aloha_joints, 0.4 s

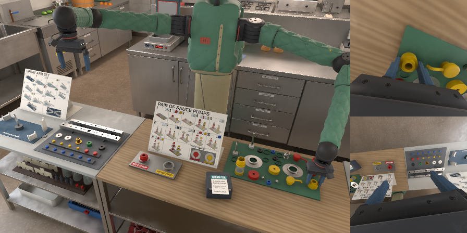R joints 107 56 -93 78 97 -103 23, 863 -515 585, 0 0 -100, 0 -100 0, 110. L joints 80 64 -114 81 91 -56 17, 750 625 35, 0 0 -100, 0 -100 0, 44. Torso joints 776. Base. Camera 1820 171 1044, -81 -20 -55, -24 97 0
[1.393, 1.117, -1.985, 1.407, 1.584, -0.983, 0.305, 0.40, 1.872, 0.979, -1.621, 1.368, 1.693, -1.794, 0.399, 1.00, 0.776, 0.000, 0.000, 0.000]

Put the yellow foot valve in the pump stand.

[1.461, 1.143, -2.002, 1.465, 1.578, -1.028, 0.332, 0.32, 1.873, 0.980, -1.621, 1.370, 1.693, -1.794, 0.400, 1.00, 0.776, 0.000, 0.000, 0.000]
